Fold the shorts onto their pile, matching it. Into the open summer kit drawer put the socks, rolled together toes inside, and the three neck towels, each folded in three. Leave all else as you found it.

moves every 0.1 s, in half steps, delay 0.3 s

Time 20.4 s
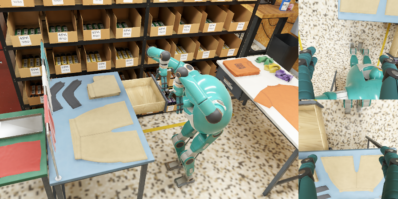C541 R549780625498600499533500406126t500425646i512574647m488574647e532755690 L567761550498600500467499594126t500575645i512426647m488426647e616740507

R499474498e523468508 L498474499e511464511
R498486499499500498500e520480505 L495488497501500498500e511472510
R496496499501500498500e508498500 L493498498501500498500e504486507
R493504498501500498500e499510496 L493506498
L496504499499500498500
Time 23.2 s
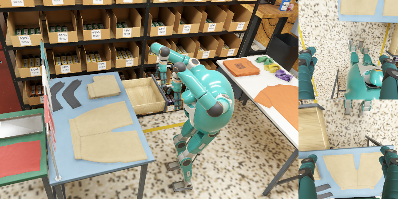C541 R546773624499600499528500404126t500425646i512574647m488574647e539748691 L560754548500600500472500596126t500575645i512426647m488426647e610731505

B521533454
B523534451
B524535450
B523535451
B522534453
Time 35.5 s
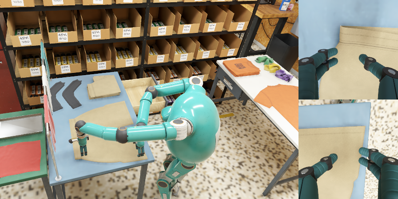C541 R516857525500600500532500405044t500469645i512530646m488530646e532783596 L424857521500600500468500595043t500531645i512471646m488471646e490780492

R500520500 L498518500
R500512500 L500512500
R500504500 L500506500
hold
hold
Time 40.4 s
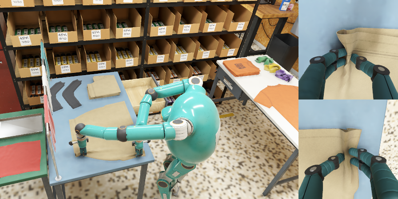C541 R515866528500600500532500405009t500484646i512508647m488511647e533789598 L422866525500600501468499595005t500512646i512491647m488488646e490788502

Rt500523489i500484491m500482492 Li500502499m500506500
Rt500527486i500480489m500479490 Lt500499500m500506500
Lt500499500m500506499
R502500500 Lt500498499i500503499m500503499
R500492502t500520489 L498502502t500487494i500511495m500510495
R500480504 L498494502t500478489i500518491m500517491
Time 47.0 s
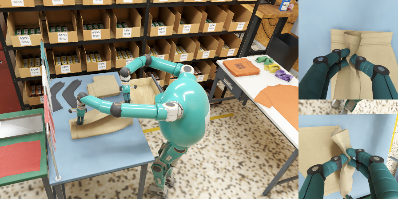C541 R489812600509597477531475408000t500491643i512504645m488504645e523767677 L408844572484599494468500595000t500511645i512496646m488496646e478772535

R502500498 L502500498
R504500496 L502500496 B501500500
R504498494 L504500492 B503499500
R504498492 L506500490 B504497499
R506500492 L506502490 B505496499
R510500490 L510500490 B506496499
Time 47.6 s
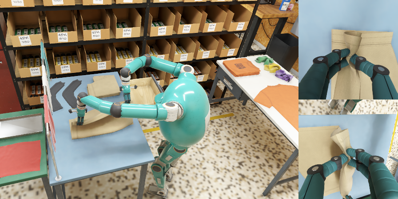C541 R489812600509597477531475408000t500491643i512504645m488504645e522767677 L408844572484598494468500595000t500511645i512496646m488496646e478771534

R512500486 L512500484 B507496499
R512500482 L512500480 B508496499
R514500482500498500500 L512502478500498500500 B509495499
R516498480 L514500480 B510494499
R516498480 L516500478 B511493498
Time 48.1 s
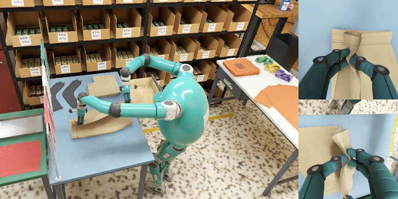C541 R489812600509597477531475408000t500491643i512504645m488504645e519767678 L408844572483598494468500595000t500511645i512496646m488496646e476770531

R516498478 L518500476 B511493498
R518500476 L518502474 B512493498
R520500474 L520500472 B513492499
R520500474 L520500470500498498500 B513492498
R520500474500498500500 L520500470 B514492498
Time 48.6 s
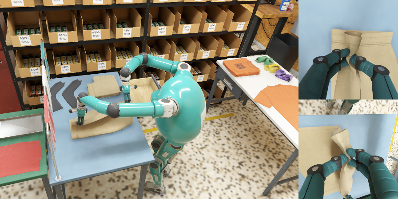C541 R489812600509597477531475408000t500491643i512504645m488504645e515766681 L408844572483598494468500595000t500511645i512496646m488496646e473768529

R522500474 L522500470 B514491498
R522498472 L522500468 B514491498
R522498472 L524502470 B514491498
R521498472 L523500470 B515491498
R521500472e498490480 L521502468500498500500 B515491498
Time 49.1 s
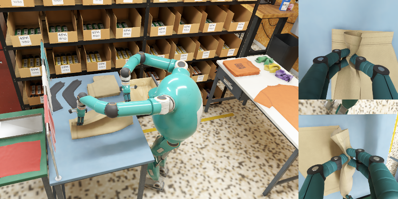C541 R489812600509597477531475408000t500491643i512504645m488504645e509766683 L408844572484599494468500595000t500511645i512496646m488496646e471765527

R521500472500498500500 L521500470 B514491498
R521500472 L521500470 B514491498
R523498471 L521500469 B514492498
R521498473 L521500469 B514492498
R519500473 L519500471500498500500 B513492498
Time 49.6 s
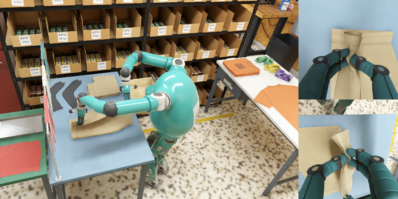C541 R489812600509597477531475408000t500491643i512504645m488504645e503765685 L408844572484598494468500595000t500511645i512496646m488496646e469763526

R519500475 L519500473 B513492498
R519498475 L519500475 B512493498
R517498477500498500500 L517500475 B511493499
R513500480 L515502475 B510494499
R513500480 L515500477 B510494499
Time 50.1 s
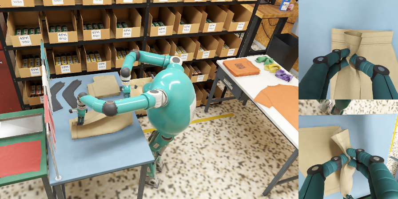C541 R489812600509597477531475408000t500491643i512504645m488504645e499764686 L408843572483598494468500595000t500511645i512496646m488496646e468762526

R513500482 L513500480 B509495498
R512498486 L511500484 B508495499
R512498488 L509500486 B507496499
R510500488 L510500488502498500500 B506496499
R508500490 L508500490 B505497499
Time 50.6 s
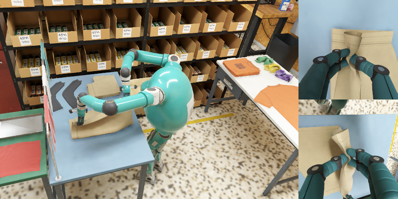C541 R489812600509597477531475408000t500491643i512504645m488504645e495764687 L408844572483598494468500595000t500511645i512496646m488496646e468761526

R506500494 L506500492 B503498500
R504498496 L504500494 B502499500
B501499500
hold
hold
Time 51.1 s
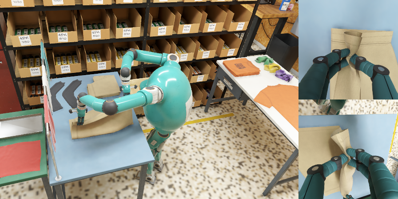C541 R489812600509597477531475408000t500491643i512504645m488504645e493763687 L408844572483598495468500595000t500511645i512496646m488496646e468760527

hold
hold
hold
hold
hold
R497504516496500498500 L496500508496500498500
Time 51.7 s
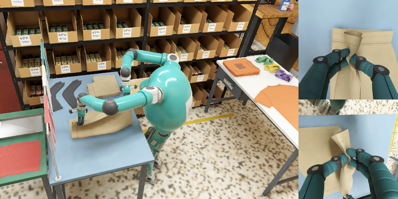C541 R489812600509597477531475408000t500491643i512504645m488504645e493763687 L408844572484598495468500595000t500511645i512496646m488496646e468760527

R491508532492500496500 L493498516492500498500
R488510543488500496500 L491498522490500498500
R488510541488500498500 L491498522492498498500
R490510540490500498500 L493498518492498496500
R490508538490500496500 L491498518490500496500
R490510538490500496500 L491500520490500496500
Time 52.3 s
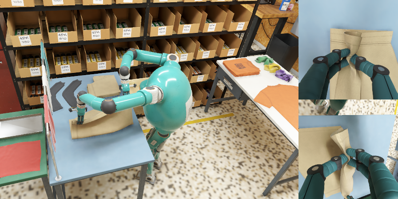C541 R487814607511595470530469410000t500491643i512504645m488504645e493769698 L407843576485598489468505595000t500511644i512496646m488496646e464761532

R490512540490500496500 L491500520490498498500
R490516540490500496500 L491504520490498498500
R490522538490500496500 L491508518490500496500
R490526538488500496500 L491510518490500496500
R488526541488500496500 L491508520488500496500
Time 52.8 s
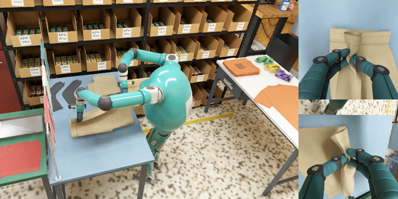C541 R484817617513591461529459413000t500491643i512504645m488505645e496776712 L405843581488597481467514593000t500511644i512496646m488496646e459763540

R488526541490500494500 L491508520488500496500
R490526540490500494500 L493508520488498496500
R490528538490500496500 L493510518490498498500
R490528538490500496500 L491510518490500498500
R489530534490500496500 L491510516488500496500
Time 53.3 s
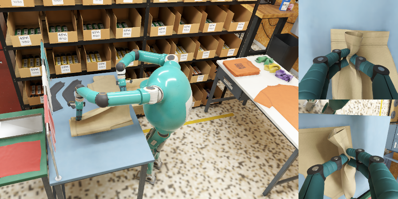C541 R481824628517586452527449418000t500491643i512504645m488505645e502787724 L402846586492595471467525591000t500511644i512496646m488496646e453766551

R491534532488500496500e525530529 L493514516488498496500
R491538530488500496500 L495516514490498496500
R491538528490500496500 L494516512490500498500
R493536528490500496500 L494514512488500498500
R491538528490500496500 L495514514488500496500
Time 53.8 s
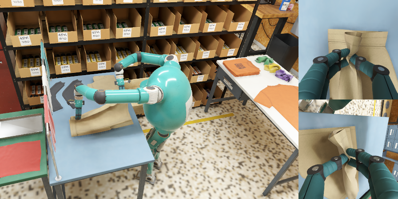C541 R478832637519580443526440424000t500491643i512504645m488505645e509796732 L401849590496592461467535587000t500511644i512496646m488496646e450769562

R491538528490500496500 L493516514488500496500
R493538528490502496500 L492516512490498496500
R495538524490502496500 L494516510492498496500
R495538518492500498500 L496516508492500496500
R495538514494500498500 L496518506492500496500
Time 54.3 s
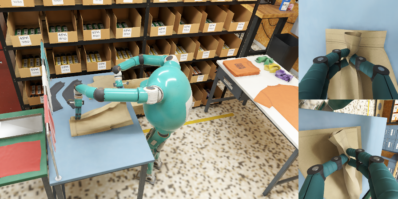C541 R476842644522573436524432431000t500491643i512504645m488505645e515805736 L399853594499588452468545583000t500511644i512496646m488496646e448775573

R496538512494500498500 L496518508492498496500
R497538514494500498500 L496518508494498496500
R497536514494500498500 L496518508494500496500
R497536514494500498500 L496518506492500496500
R497534514494500498500 L496516508492500496500
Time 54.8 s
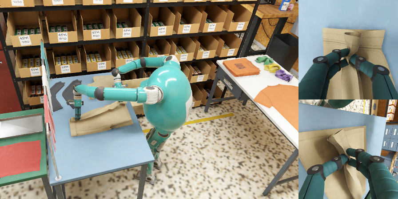C541 R475852648523568431522427435000t500491643i512504646m488505645e519811737 L399857596503584446468552579000t500511644i512496646m488496646e448779580

R498522508e504506498 L498510504
R500508502
hold
R502502500
hold
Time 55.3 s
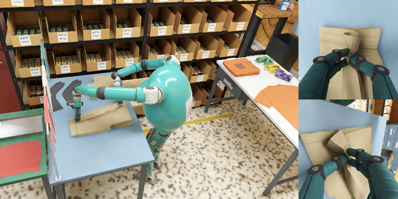C541 R474860652524564427521423439000t500491643i512504646m488505645e522816736 L398862598506581442470557576000t500511644i512496646m488496646e449785589

hold
hold
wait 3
R504478490504500500500 L502490492504500504500
R507458480508500502500 L505480484508500506500
R509448474510500502500 L507474480510502506500
